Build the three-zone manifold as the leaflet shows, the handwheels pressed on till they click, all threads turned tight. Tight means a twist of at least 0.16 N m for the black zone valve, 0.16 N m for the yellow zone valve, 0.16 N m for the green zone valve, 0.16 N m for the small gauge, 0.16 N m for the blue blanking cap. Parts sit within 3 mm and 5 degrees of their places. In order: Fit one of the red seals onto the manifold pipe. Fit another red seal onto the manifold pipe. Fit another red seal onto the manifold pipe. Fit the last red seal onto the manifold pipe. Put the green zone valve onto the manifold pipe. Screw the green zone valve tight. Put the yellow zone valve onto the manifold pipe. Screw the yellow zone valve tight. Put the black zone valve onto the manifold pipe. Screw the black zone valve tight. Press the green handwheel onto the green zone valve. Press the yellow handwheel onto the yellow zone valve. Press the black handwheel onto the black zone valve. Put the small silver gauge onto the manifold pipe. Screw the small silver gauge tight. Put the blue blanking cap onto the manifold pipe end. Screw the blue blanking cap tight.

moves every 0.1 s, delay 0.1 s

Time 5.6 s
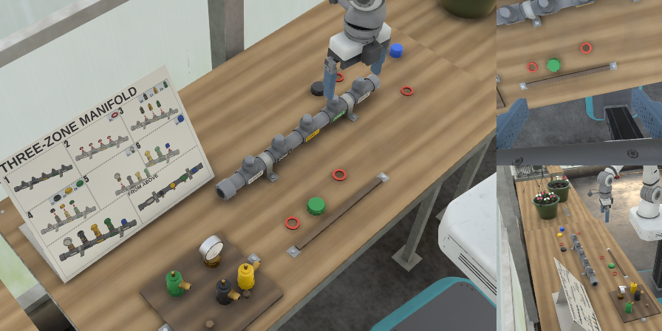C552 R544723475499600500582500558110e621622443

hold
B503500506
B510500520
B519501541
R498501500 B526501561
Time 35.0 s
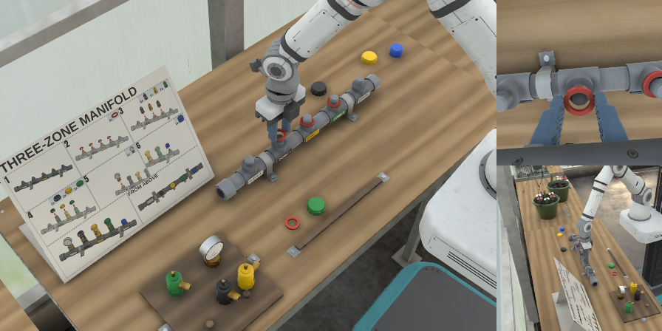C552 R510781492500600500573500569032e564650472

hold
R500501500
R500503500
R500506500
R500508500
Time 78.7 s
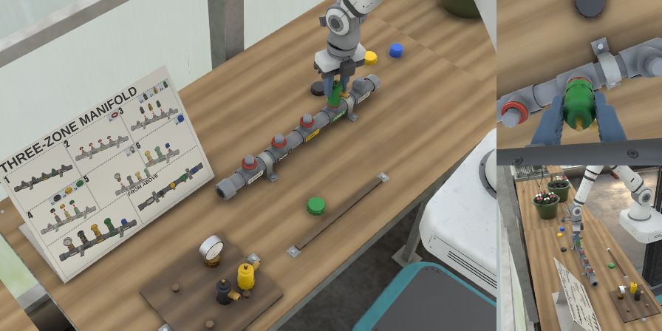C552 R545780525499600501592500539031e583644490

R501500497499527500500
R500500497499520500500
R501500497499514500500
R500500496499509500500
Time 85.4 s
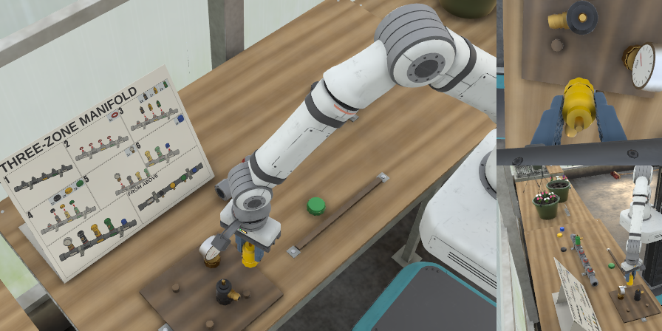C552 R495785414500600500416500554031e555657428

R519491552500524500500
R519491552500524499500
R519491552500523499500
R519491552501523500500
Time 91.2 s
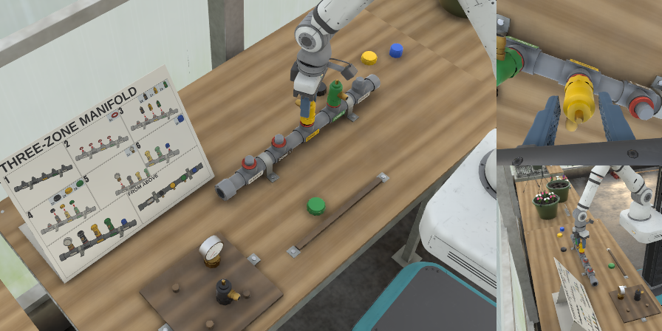C552 R528777508500600500464500407041e576644480

R500496500499448500500
R500499500500442500500
R501500500500441500500
R500500500500440500500
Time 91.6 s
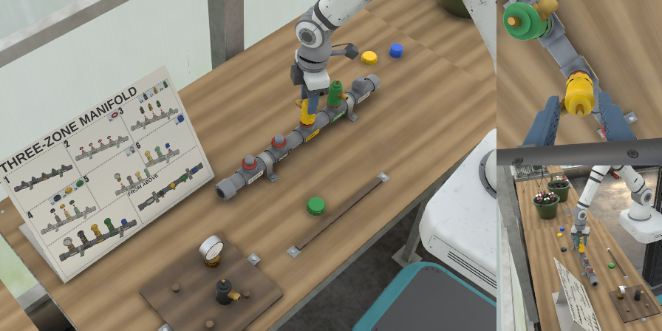C552 R528774508500600500536500407041e577642479

R500500500499440500500
R500500500499441500500
R501500500499441500500
R500500500500441500500
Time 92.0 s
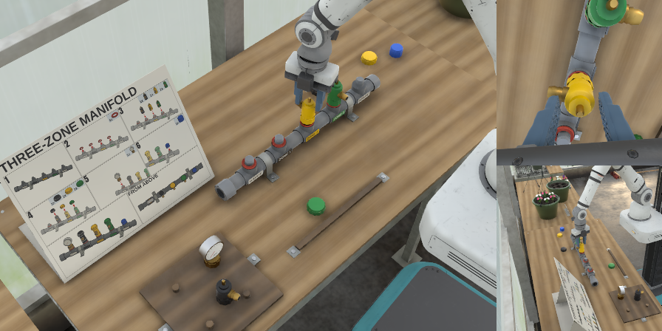C552 R528774508500600500594500465041e577642479

R500500500500440500500
R500499500499440500500
R500499500499441500500
R500500500499441501500
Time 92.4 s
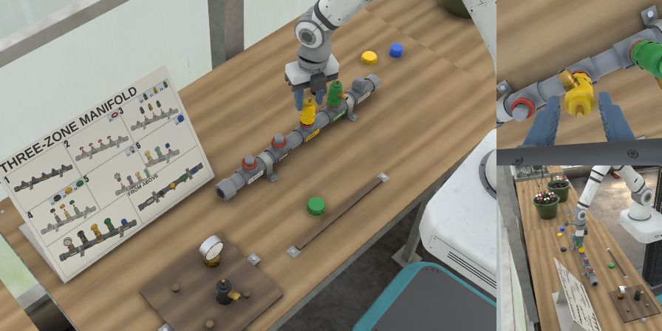C552 R528774508500600500588500547041e577642479

R500500499500441501500
R500500500500441500500
R500500500500440500500
R500500500500440500500
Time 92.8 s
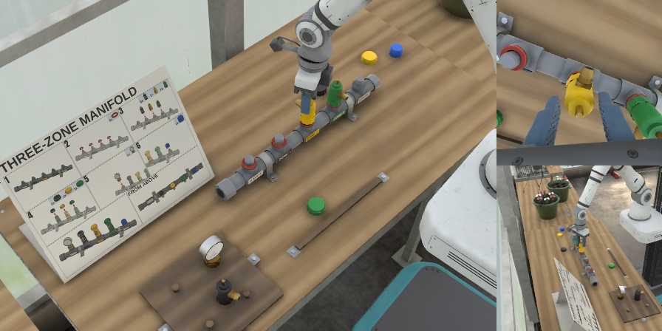C552 R528774508500600500524500597041e577642479

R501500500500441500500
R501499500499441500500
R500500500499441500500
R500500500500441500500
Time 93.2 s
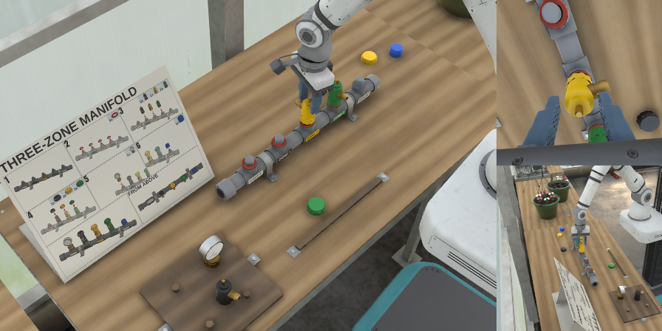C552 R528774508500600500452500588041e577642479

R500500500500440501500
R500499500500440500500
R500500500500441500500
R500500499500441500500
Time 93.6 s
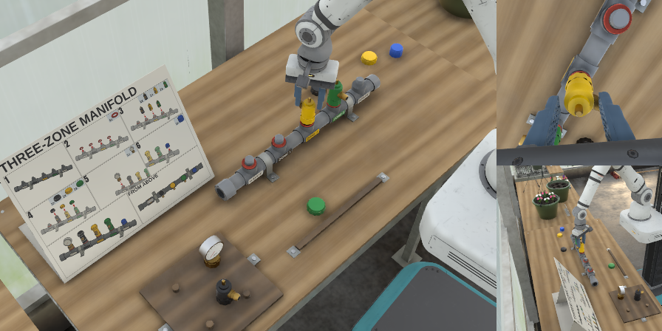C552 R528774509500600500401500511041e577642479

R500500500499441500500
R500499500499440500500
R500500500499453500500
R500500500500476501500
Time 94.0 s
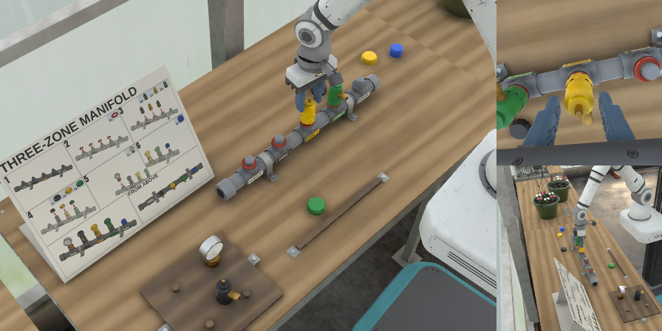C552 R528774508501600500425500434041e577642479

hold
hold
R500500500500500500500
hold
hold
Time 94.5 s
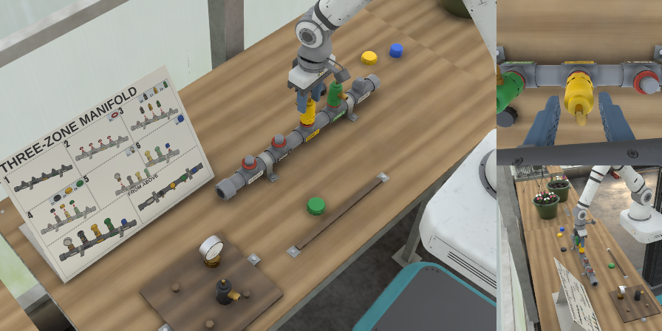C552 R528774509500600500433500425041e577642479

R501499500500500500479
hold
hold
R500500500
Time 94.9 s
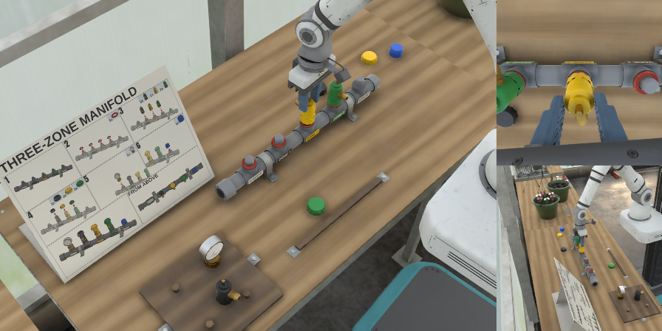C552 R528774508500600500434500425031e577642479

hold
hold
R500500500500513500500
R500500500500535500500
R500500500500552500500
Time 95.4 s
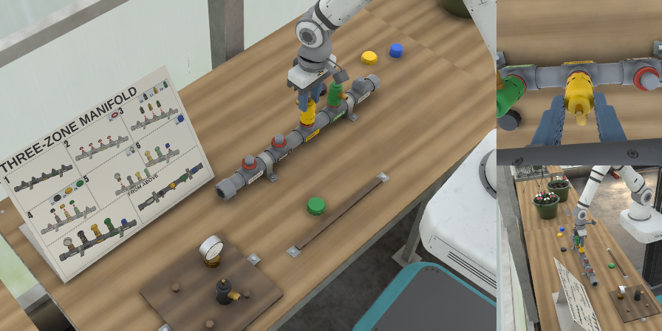C552 R528774508500600500429500430030e577642479

R500500500500559499500
R500500500500560499500
R500500500501559499500
R500500500501559499500
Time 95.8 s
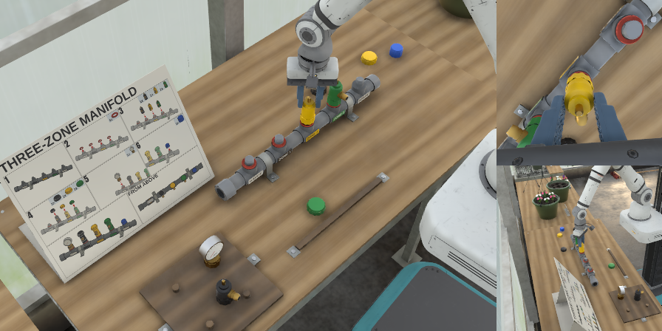C552 R528774509500600500401500511031e577642479

R500500500500560499500
R499500500500560500500
R499500500500559500500
R499500500500559500500
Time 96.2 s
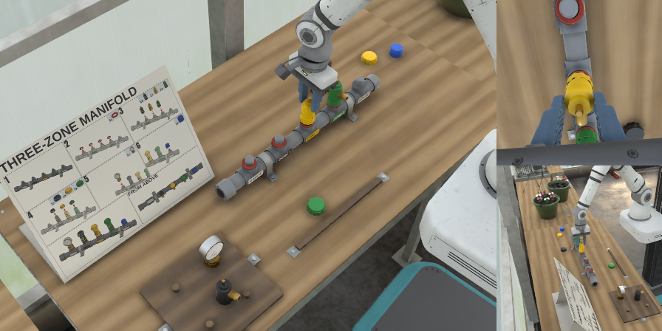C552 R528774508500600500434500575031e577642479

R499500500500560500500
R499500500500560500500
R499500500500559500500
R499500500500559500500
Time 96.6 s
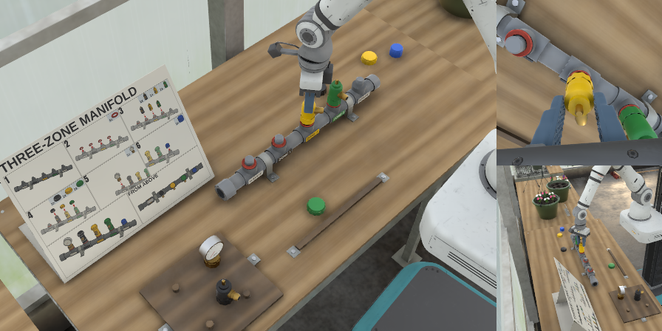C552 R528774508500600500523500597031e577642479

R499500500500560500500
R499500501501560500500
R499500501501559499500
R500500501501559499500
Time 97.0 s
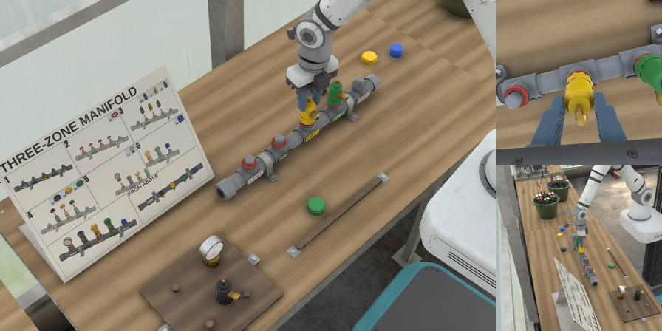C552 R528774508500600500583501556031e577642479

R500500501501560500500
R500500501501560500500
R500500501500559499500
R500500501500559500500
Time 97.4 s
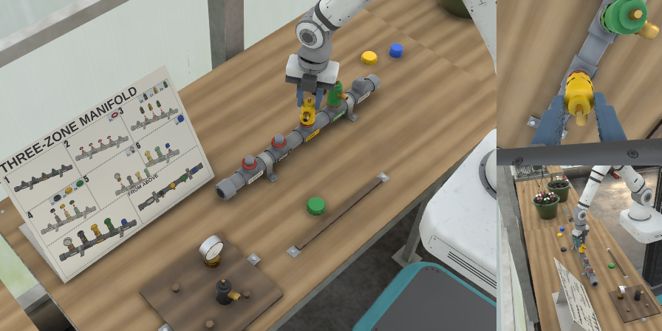C552 R528774508500600500594500466031e577642479

R500500501500560499500
R500500501501560499500
R500500500501559499500
R500500500500559500500
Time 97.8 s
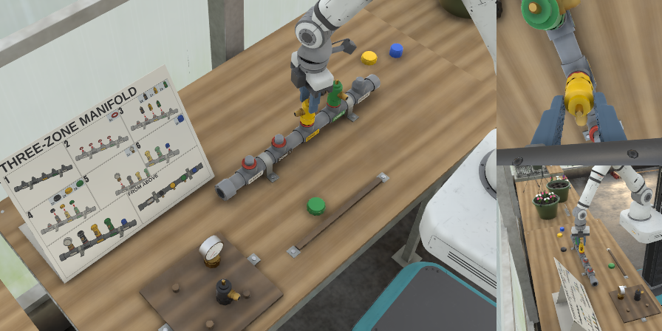C552 R528774508500600500546500411031e577643479

R500500500501560500500
R500500500501547500500
R500500500500524500500
R500500500500507500500
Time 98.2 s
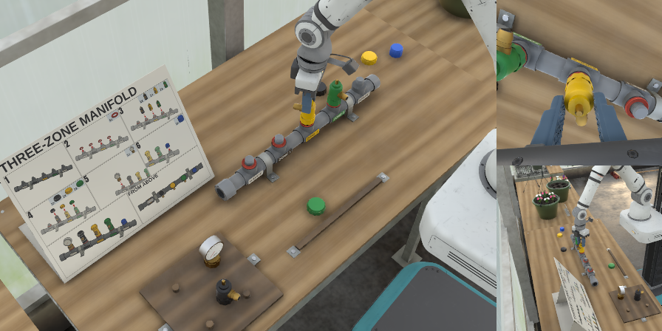C552 R528774508500600500466500406031e577643479

hold
hold
R500500500500500500510
hold
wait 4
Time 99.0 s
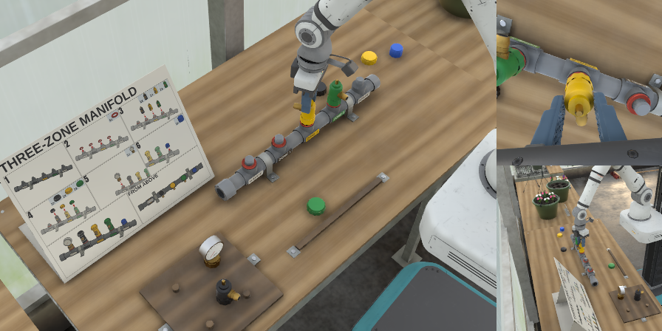C552 R528774508500600500464500407031e577643479

hold
hold
R500499500500487500500
R500499500500465500500
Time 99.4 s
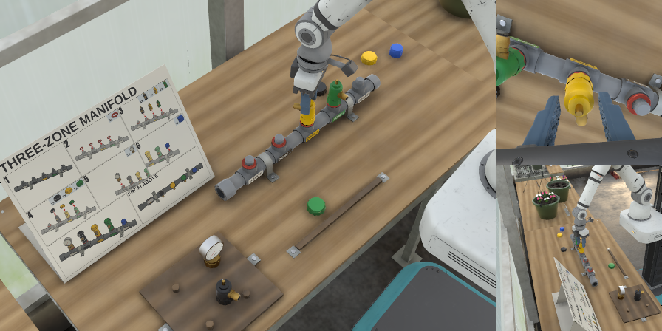C552 R528774508500600500464500407041e577643479

R500500500500448500500
R500500500500442500500
R500500500500441500500
R500500500499440501500
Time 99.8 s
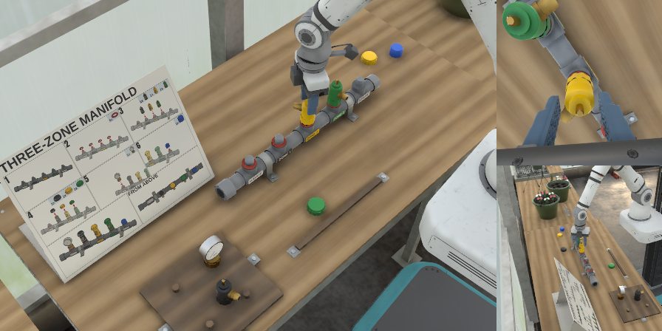C552 R528774508500600500536500407041e577643479

R501500500499440500500
R501500500499441500500
R500500500500441500500
R500499500500441501500
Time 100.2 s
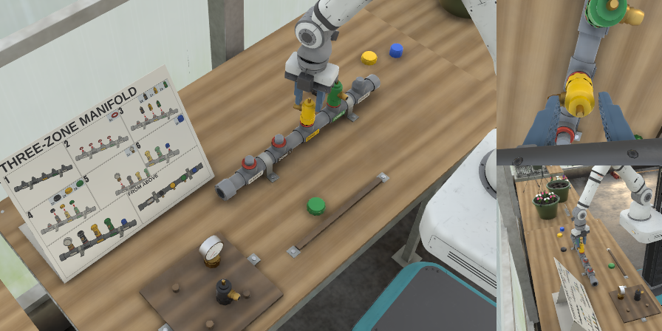C552 R528774508500600500589500455041e577643479

R500499500499440500500
R500500500499440500500
R500500500500441500500
R500500500500441500500
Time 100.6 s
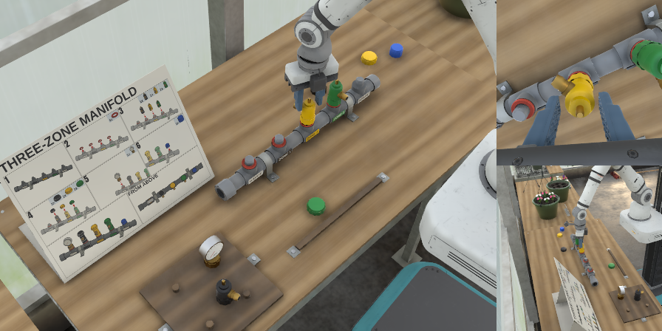C552 R528774509500600500588500547041e577643479

R500499499500440500500
R500500500499440500500
R500500500499441500500
R500500500500441500500
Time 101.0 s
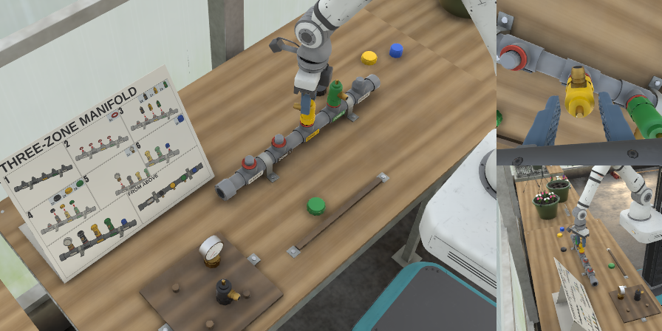C552 R528774508500600500523500597041e577643479

R500500500500441501500
R500500500500441501500
R501500500499441500500
R501499500500440500500
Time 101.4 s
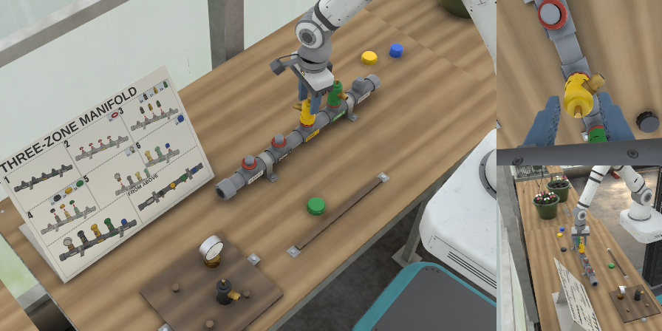C552 R528774509500600500443500582041e577643479

R500499500500440500500
R500500500500440500500
R500500500499441500500
R500500500499441500500
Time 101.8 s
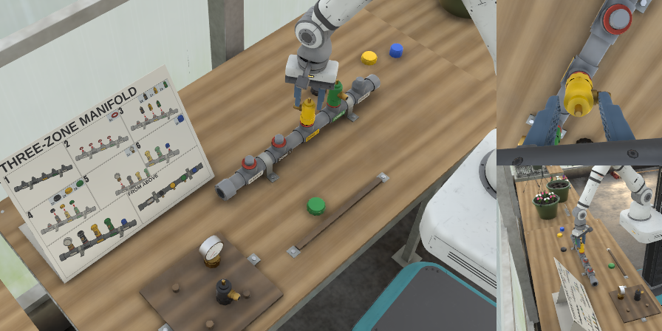C552 R528774508500600500401500511041e577643479

R500500500500441501500
R500500500500440501500
R500499500500453500500
R500499500500476500500
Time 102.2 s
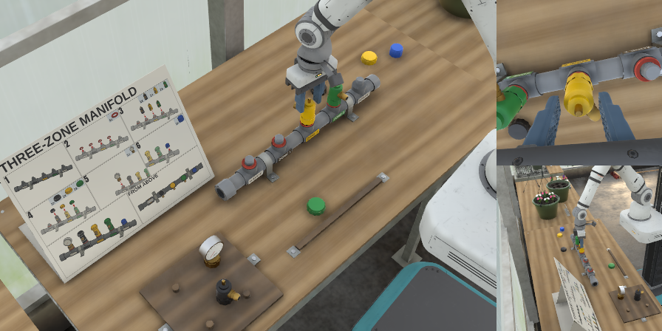C552 R528774509500600500425500434041e577643479

R500500500500493500500
hold
hold
R500500500500501500479
hold
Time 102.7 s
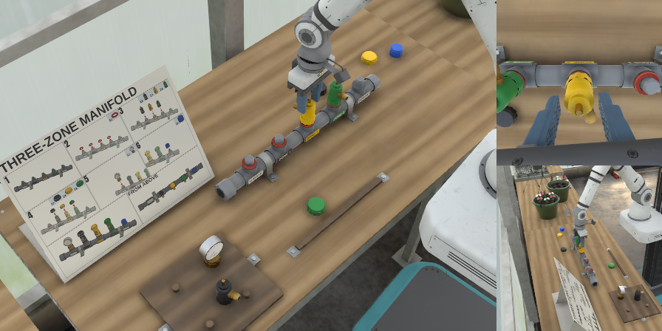C552 R528774509500600500434500425041e577643479

hold
hold
hold
hold
R500500500500512500500
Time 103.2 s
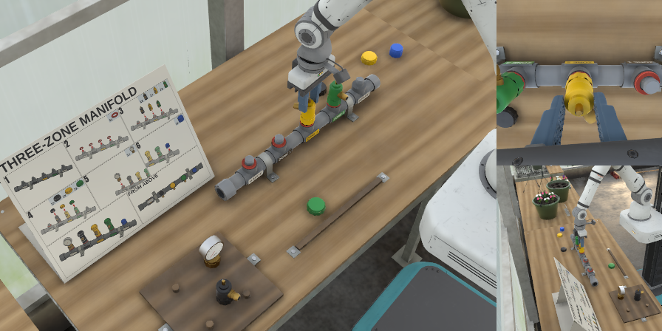C552 R528774509500600500433500426031e577643479

R500500499500535500500
R500500499500552500500
R500500499500558500500
R500500499500560500500
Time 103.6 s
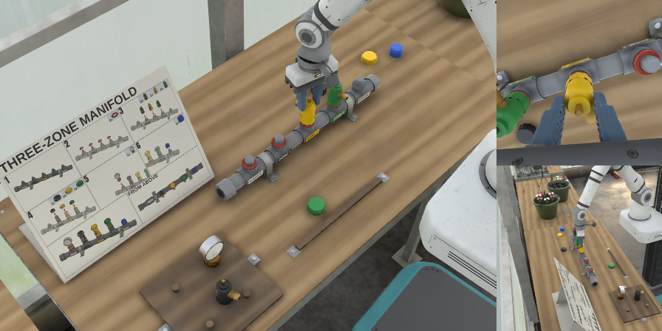C552 R528774509500600500409500459031e577643479

R500500499500560500500
R499500499500560499500
R499500499500559499500
R499500499501559499500
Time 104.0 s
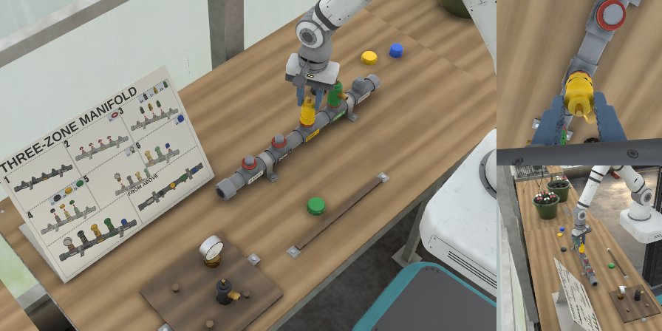C552 R528774509500600500405500531031e577643479

R499500499500560500500
R498500500500560500500
R498500500500560500500
R498500500500559500500
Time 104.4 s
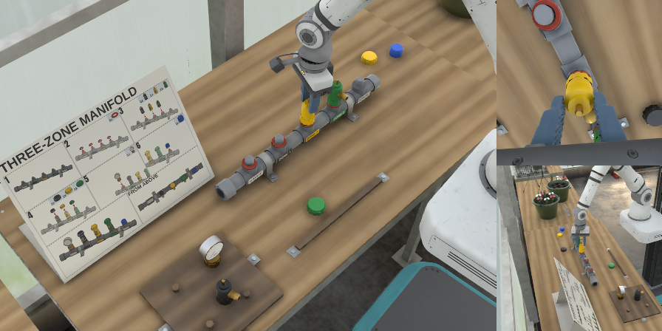C552 R528774508500600500460500592031e577643479

R498500500501559500500
R498500501501560500500
R498500501501560500500
R498499501501560501500
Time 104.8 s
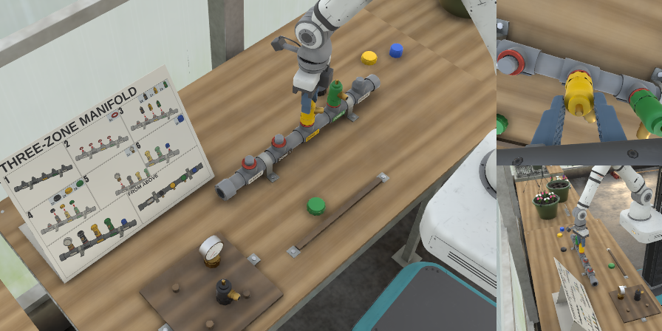C552 R528775508501600499551500586030e576643479

R499499501502559500500
R499499501502559500500
R499499501501559500500
R499499501501560500500
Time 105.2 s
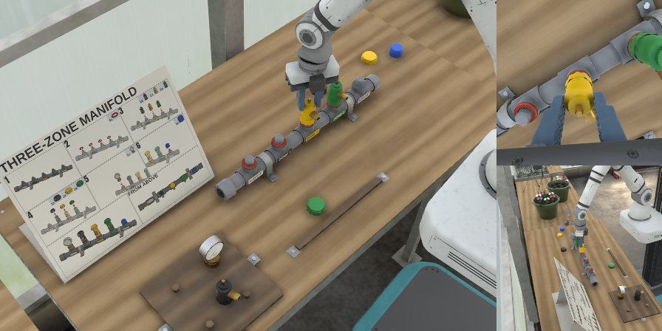C552 R528775508500600500598500519031e577643479

R499499501501560500500
R500499501501560499500
R500499501500559500500
R500499501500559500500
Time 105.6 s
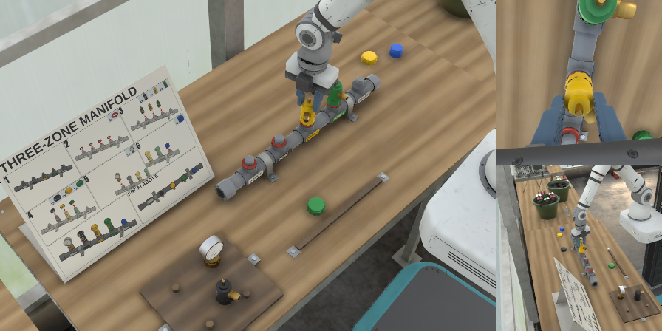C552 R528775508500600500579500438031e577643479

R500499501500560500500
R500499501500560499500
R500499501500559499500
R500499500500546499500
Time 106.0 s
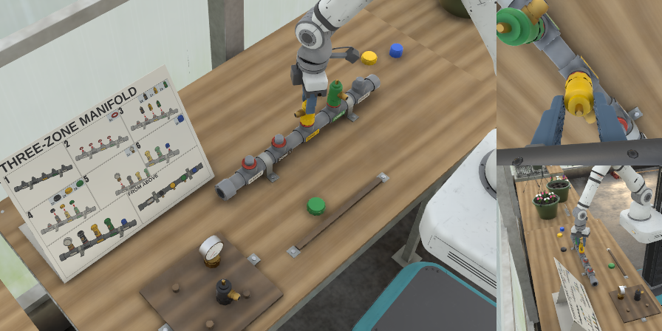C552 R528775508500600500506500400031e577643479

R500499500500525500500
hold
hold
hold
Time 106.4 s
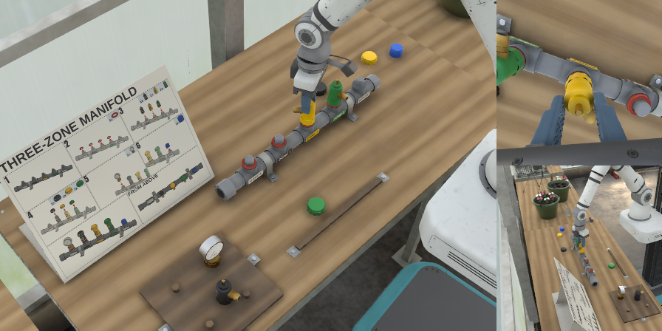C552 R528775508500600500464500407031e576643479

hold
hold
hold
R500498500
hold
hold
R500498500500500500523
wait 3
R501500499
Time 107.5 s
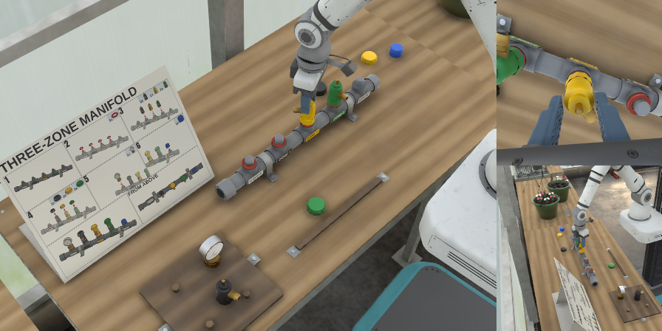C552 R527774509500600500464500407039e577643479

hold
hold
hold
R500500500500487500500
